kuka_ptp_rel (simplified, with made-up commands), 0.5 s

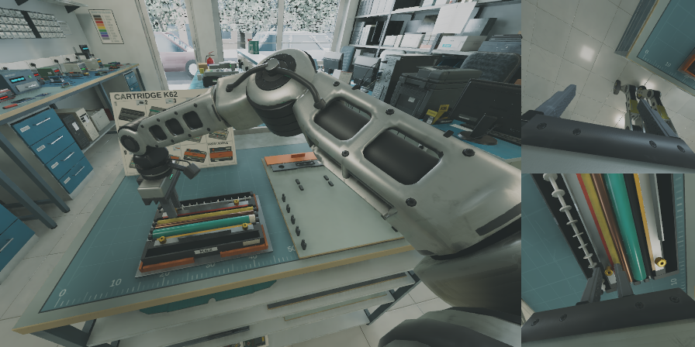R joints 106 -6 -126 58 125 -69 163, 516 30 63, 0 -1 -100, -94 35 -1, 23. L joints 2 112 10 113 115 -92 25, 333 391 220, 0 0 -100, 0 -100 0, 110. Torso joints 421. Base. Head -25 37. Camera 119 -37 428, 72 -34 -60, -42 -91 0

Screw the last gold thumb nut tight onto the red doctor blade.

R: PTP_REL {A1 -1.53, A2 1.15, A3 3.26, A4 -0.12, A5 -3.32, A6 -1.65, A7 -22.21}
R: GRIP(19.2)
